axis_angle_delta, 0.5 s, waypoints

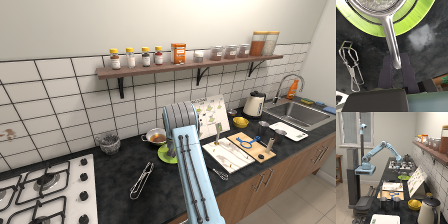R 608 -164 102, 0 0 -100, -41 -91 0, 13. Base. Camera 22 145 731, 79 -38 -48, -43 -90 0

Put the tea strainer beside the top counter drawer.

position: -0.4 -0.3 3.6; rotation: -0.10 0.05 -0.99 8.2; gripper: 0.0
